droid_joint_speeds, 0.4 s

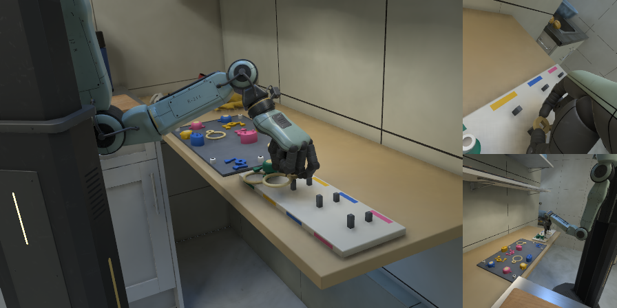R joints 66 -1 112 -29 -88 49, 189 -448 49, 1 1 -100, -49 -87 -1, 11, tips 22 35 129, 24 77 131, 8 54 76, -14 51 68. Torso joints 726. Base. Camera -778 -619 493, 89 29 -36, 28 -96 -8

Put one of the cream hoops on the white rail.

[-0.03, 0.01, -0.08, -0.06, 0.02, 0.09, 1.00, 0.000, 0.000, 0.000, 0.000, 0.000, 0.000, 0.000, 0.000, 0.000, 0.000, 0.000, 0.000, 0.000, 0.000, 0.000, 0.000]
